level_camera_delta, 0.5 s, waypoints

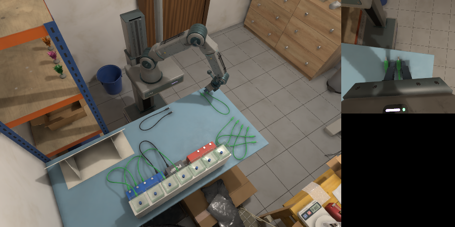R 291 1230 992, -28 91 30, 73 0 69, 18. Base. Camera 1266, 2 84 53, 100 -2 0

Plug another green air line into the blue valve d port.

R500523500500505500500 B500500500
